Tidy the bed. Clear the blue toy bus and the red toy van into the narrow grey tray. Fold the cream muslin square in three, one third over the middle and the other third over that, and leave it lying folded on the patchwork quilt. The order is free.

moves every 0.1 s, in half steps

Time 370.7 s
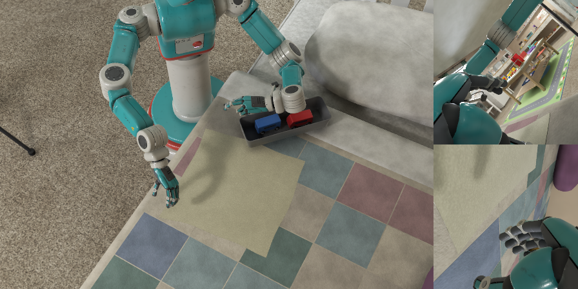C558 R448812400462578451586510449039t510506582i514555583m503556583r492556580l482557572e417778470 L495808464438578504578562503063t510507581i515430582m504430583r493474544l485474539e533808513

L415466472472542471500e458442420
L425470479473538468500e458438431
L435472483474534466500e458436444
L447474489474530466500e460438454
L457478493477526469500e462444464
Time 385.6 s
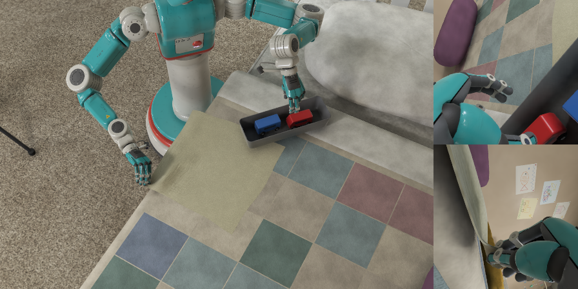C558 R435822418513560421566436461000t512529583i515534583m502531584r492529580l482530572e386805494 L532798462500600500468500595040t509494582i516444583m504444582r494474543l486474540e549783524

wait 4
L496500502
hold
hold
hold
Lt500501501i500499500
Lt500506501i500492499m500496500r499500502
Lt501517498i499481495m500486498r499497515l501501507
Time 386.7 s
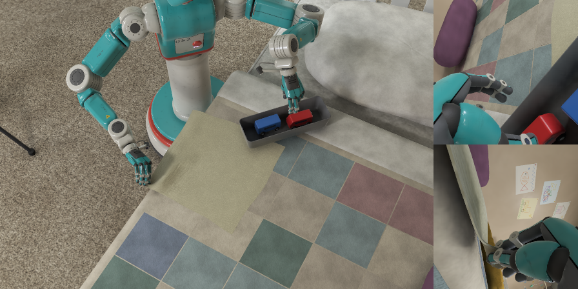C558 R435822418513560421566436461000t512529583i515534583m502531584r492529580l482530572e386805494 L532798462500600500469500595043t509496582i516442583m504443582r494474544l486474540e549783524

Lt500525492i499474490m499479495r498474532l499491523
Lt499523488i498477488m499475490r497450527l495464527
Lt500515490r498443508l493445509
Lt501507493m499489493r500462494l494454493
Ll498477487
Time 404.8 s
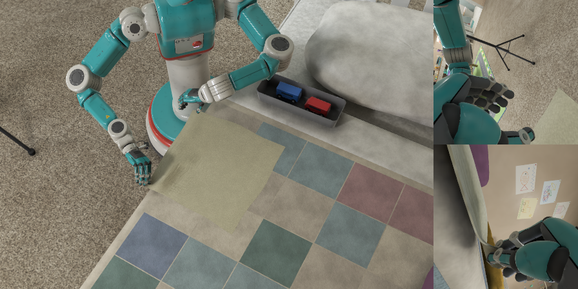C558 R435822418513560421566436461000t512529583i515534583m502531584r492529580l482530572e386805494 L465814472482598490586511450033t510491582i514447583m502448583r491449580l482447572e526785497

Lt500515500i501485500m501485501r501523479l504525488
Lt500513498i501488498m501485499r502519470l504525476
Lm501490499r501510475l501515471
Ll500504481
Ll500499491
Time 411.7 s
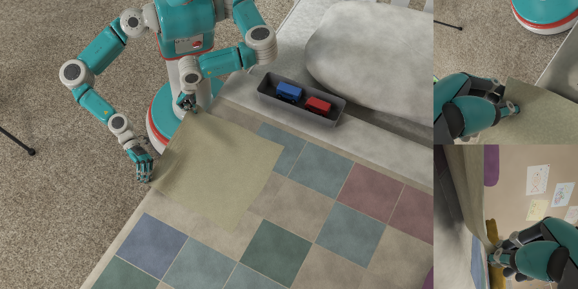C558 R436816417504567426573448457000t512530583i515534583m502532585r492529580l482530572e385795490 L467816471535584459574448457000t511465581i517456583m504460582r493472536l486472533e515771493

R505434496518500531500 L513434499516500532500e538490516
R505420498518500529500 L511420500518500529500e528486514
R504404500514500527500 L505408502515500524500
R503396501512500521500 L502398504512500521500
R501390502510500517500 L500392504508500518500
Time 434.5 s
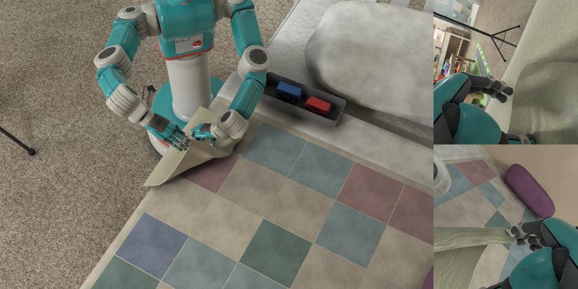C558 R459774422522597507585484450063t510492581i514562584m502570583r492570580l481569568e419763472 L473824450483598489586509449040t508494582i516444583m504444583r493474543l486474539e509788491

R500496504i498508497
R501510497493502503500
R507526490487502510500i498509497
R512544484481504517500
R515556480479504522500i498505498 Lt513499500
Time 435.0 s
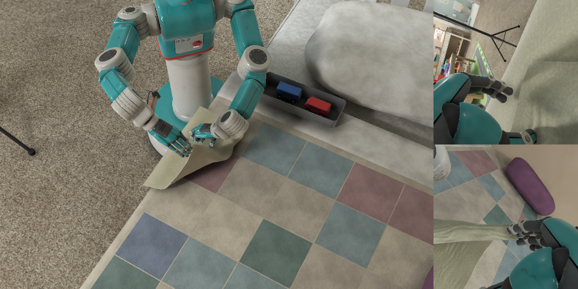C558 R460779419515599500586487451063t510492581i513567582m502570583r492570580l481569568e419765472 L473824450483598489586510450038t511492582i516444583m504444583r493474543l486474539e509789491

R516564477477504523500i499502499e517518494 Le496506500
R518566477476502526500i500499501
R516566477476502526500i501497501 Lt511500500
R517564479478502525500i501495502
R514554483481502522500i501495501 Lt510501500
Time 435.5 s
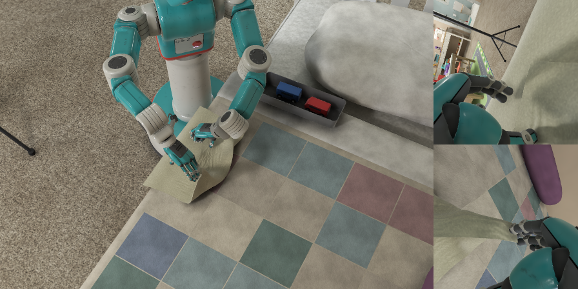C558 R464796411492598480587497450063t510492581i513567582m502570583r492570580l481569568e423771470 L473824450483598489586510450038t511492582i516444583m504444583r493474543l486474539e510789491

R510542487485502515500i501496501
R505524496491502509500 Lt509501500
hold
Ri500499500 Lt508502500
R501498506
Ri500499500 Lt508503500
Lt507503500
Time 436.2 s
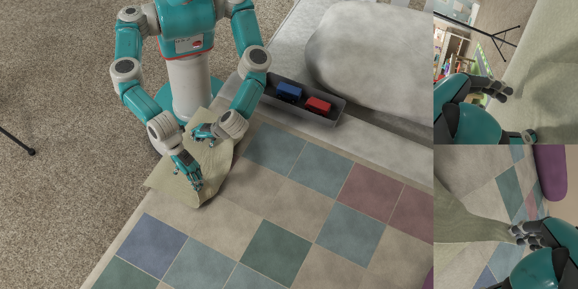C558 R465802408485595474586500449063t510492581i514562583m502570583r492570580l481569568e426773470 L473824450483598489586510450039t511493582i516444583m504444583r493474543l486474539e510789491

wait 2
Ri500499501 Lt506504500
hold
Ri500498501m500507499r499507498l499503498
Ri501490500m500515495r498517492l497507495 Lt505504500
Ri501492500m500516494r498516491l496507495
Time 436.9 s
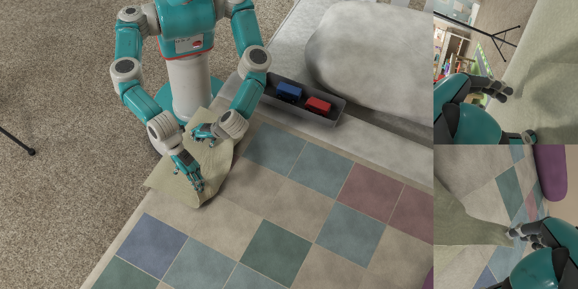C558 R465802408485595474586500449063t510492581i514555585m502580580r490582576l480573565e426773470 L473824450483598490586510450039t511493582i516444583m504444583r493474543l486474539e510789491

Ri500494500m500512495l497506495 Lt505505500
Ri500494498m500508497l498504497
Rm500506498
Lt504505500
hold
Lt504506500
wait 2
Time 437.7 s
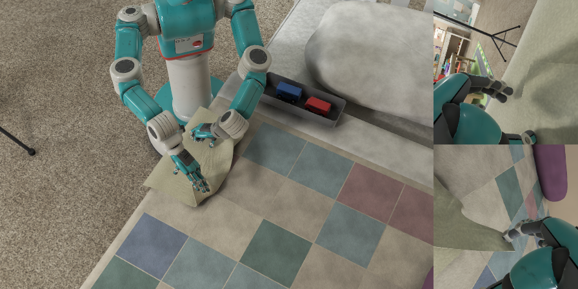C558 R465802408485595474586500449063t510492581i514547582m502592575r489588571l477578561e426773470 L473824450483598490586510450039t510493582i516444583m504444583r493474543l486474539e510789491

Lt503506500
hold
R499500507
Lt503507501
R498500505
hold
Lt503507500
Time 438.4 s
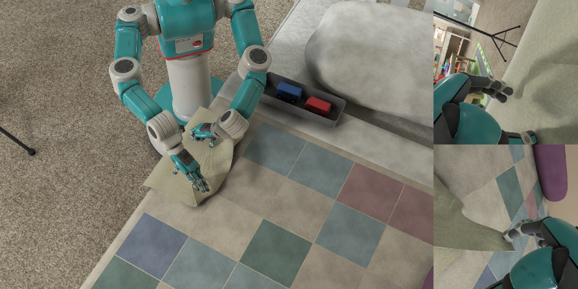C558 R465802408485595473586500449063t510492581i514547582m502592575r489588571l477578561e425773470 L473824450483598490586510450039t510493583i516444583m504444583r493474543l486474539e510789491

hold
R499492507503498497500
R499480513506498489500
R499468518511496480500 Lt502508499
R499458522515496474500
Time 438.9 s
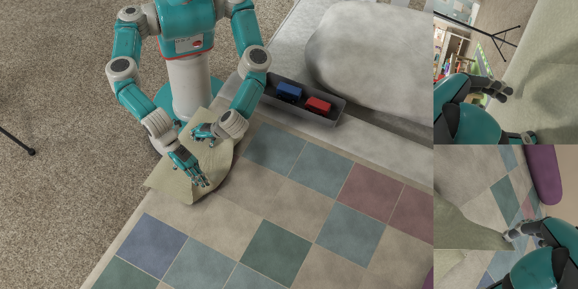C558 R465798411495598479587494451063t510492581i514547582m502592575r489588571l477578561e424772470 L473824450483598490586510450040t510494582i516444583m504444583r493474543l486474539e510789491

R500454524517496470500
R500452524517494468500
R499452522517494468500
R499454522519494470500
R500454524519494470500 Lt502507500
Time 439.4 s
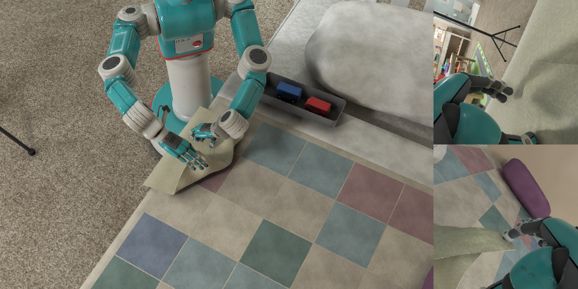C558 R466786416524597495585477453063t510492581i514547582m502592575r489588571l477578561e420770470 L473824450483598490586510450040t510494582i516444583m504444583r493474543l486474539e510789491

R501454526517496468500
R499456522515496474500 Lt502506500
R498462516511496480500
R499466507508498488500
R499470503
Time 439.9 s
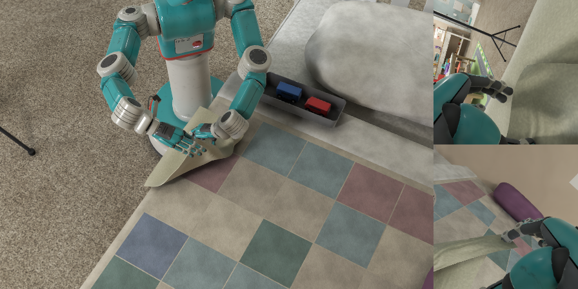C558 R466776419541591506581467452063t510492581i514546583m502592575r489588571l477578561e420768471 L473824450483598490586510450044t505498581i516444583m504444583r493474543l486474539e510789491

R498472501 Lt506502500
R498476505e563466514 Lt509500501
R496484511e554474513 Lt512498501
R497490512e529488507 Lt515496502
Lt516494502
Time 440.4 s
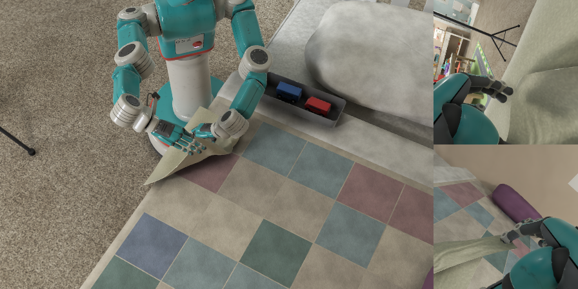C558 R466773418541591506582467453063t510492581i514544583m502592575r489588571l477578561e432762473 L473824450483598489586509450046t500500581i516444583m504444583r493474543l486474539e510789491

Lt518493502
Lt519492501
Lt520491501
Lt520490501
Lt521491501
Lt521491500
Lt522490500
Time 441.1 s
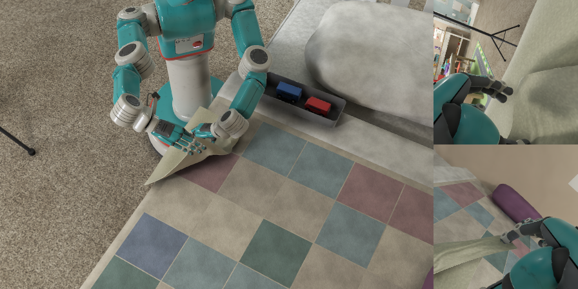C558 R466773418541591506582467453063t510492581i514544583m502592575r489588571l477578561e433762473 L473824449483598489586509450041t504495581i516444583m504444583r493474543l486474539e510789491

Lt522490500
hold
Lt510497499
Lt509498500
Lt508499500
Lt507500500
Lt507501500
Lt506502500
Lt505503500
Lt504504500
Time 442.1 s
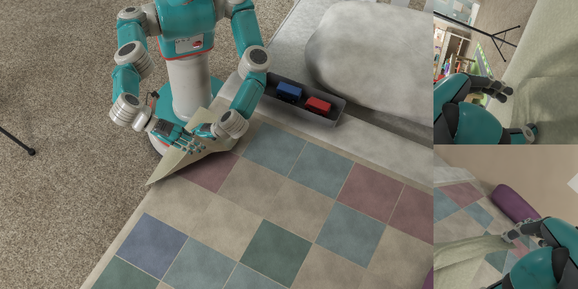C558 R466772418541591506581466452063t510492581i514545582m502592575r489588571l477578561e432761473 L473824450483598490586510450036t514490582i516444583m504444583r493474543l486474539e510789491

Lt503504500
Lt502505500
R499498507e477512493 Lt502506500
R498500505498500501500e465516491 Lt501506501
R493506503494502507500e462518493 Lt501507501
R488512503487504515500 Lt500507501
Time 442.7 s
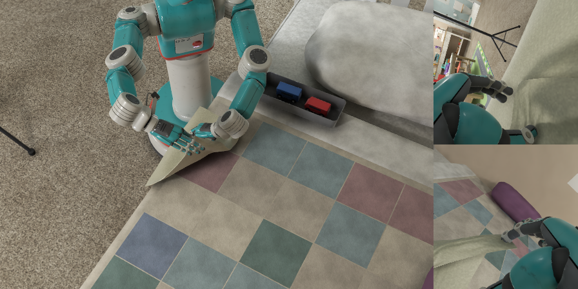C558 R465773418538593503582468453063t510492581i514546583m502592575r489588571l477578561e426764472 L473824450483598490586510450037t513491582i516444583m504444583r493474543l486474539e510789491

R486518502481506522500 Lt499508500
R485524500478506525500
R485528500476504526500 Lt498509500
R484528498475504528500
R486528498475506528500 Lt497510500
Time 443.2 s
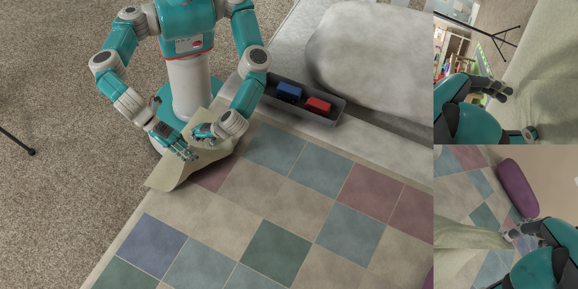C558 R460780416514597482586479454063t510492581i514547582m502592575r489588571l477578561e415767472 L473824450483598490586510450037t513491582i516444583m504444583r493474543l486474539e510789491

R485526496475506528500
R485526496477506528500 Lt496510499
R483526497477506528500 Lt495511499
R483528497475506528500
R485528496475506528500 Lt495511500
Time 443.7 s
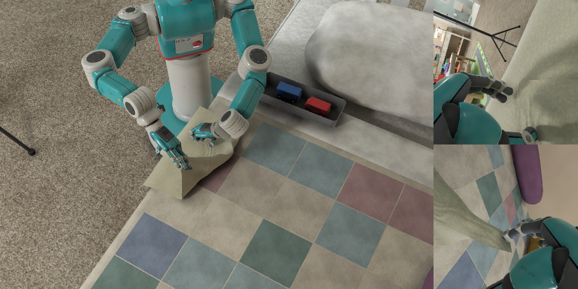C558 R455787414488592461587491452063t510492581i514547582m502592575r489588571l477578561e409768473 L473824450483598490586510450038t512492582i516444583m504444583r493474543l486474539e510789491

R485528496475506527500 Lt494511500
R485524496476504526500 Lt494511499
R483516492481504522500e498500501 Lt494511499
R486506489488504516500e506494499 Lt494511499
R487496486
